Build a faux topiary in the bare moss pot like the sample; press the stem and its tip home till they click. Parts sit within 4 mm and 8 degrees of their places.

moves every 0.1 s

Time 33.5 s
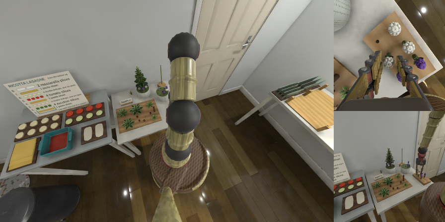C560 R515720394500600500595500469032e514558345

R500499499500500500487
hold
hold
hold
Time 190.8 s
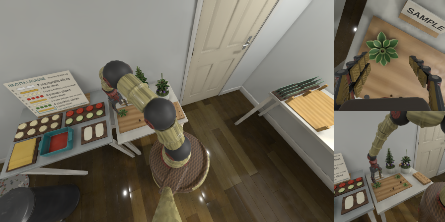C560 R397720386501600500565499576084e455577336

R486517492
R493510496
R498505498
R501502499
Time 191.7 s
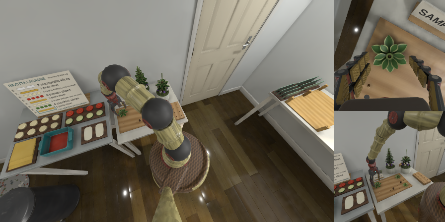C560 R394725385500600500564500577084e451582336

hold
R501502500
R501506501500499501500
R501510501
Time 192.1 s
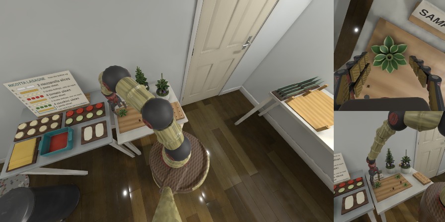C560 R394727385500600500564500577084e451583336

R502512500500500500493
R501509500
R500504500
hold
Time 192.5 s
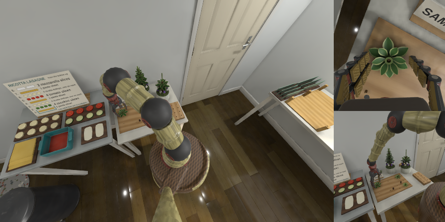C560 R394731385500600500564500577082e450586337

hold
R501498500500500500483
hold
hold
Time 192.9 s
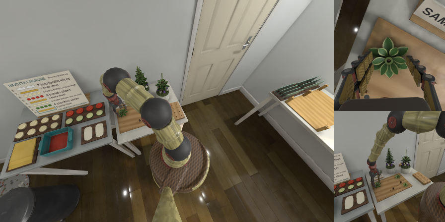C560 R394731385500600500564500577068e450586338

hold
hold
hold
R501499499500500500492
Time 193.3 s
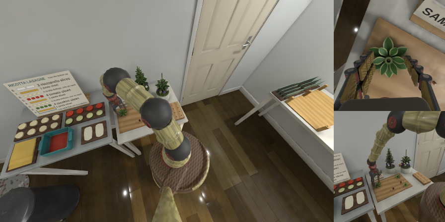C560 R394731385500600500564500577064e450586338

hold
hold
R501499499500500500505
hold
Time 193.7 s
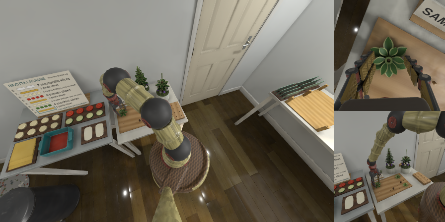C560 R394731385500600500564500577062e450586337

hold
R501499499500500501508
hold
R501499500500500500500
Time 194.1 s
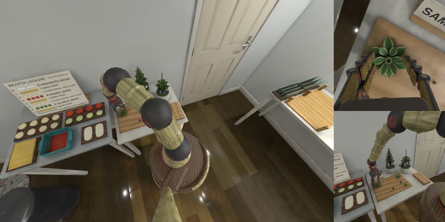C560 R394731385499600500564500577060e450586337

hold
hold
hold
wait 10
R501495499
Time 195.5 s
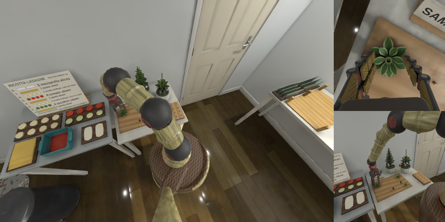C560 R394731385500600500564500577060e450586338

R501490500
R504481501
R508474503
R514469507
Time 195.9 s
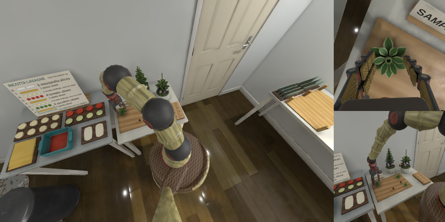C560 R396724386499600500564500577060e453581336

R519469510500501500500
R521470512500502500500
R522471514500502499500
R524472514500503499500
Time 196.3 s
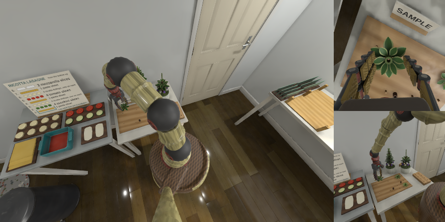C560 R405710392499600500566500575060e462570335

R524473514500503500500
R525473513500503500500
R525473513500504499500
R525474514500505499500
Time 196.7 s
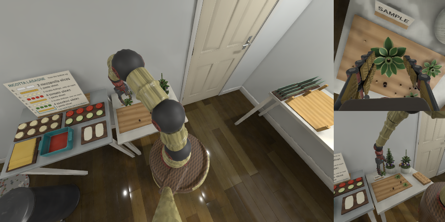C560 R414701397499600501569500572060e468565335

R525475514500505499500
R525475514500505500500
R526475514500506500500
R526475514500507499500
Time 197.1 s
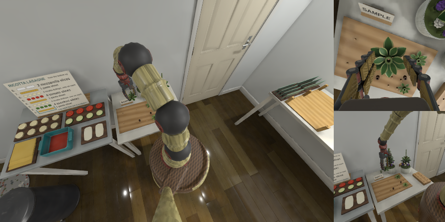C560 R425690404499600500575501566060e476559334

R526475514500507499500
R526475514500507499500
R526476514500507500500
R525475514500506500500
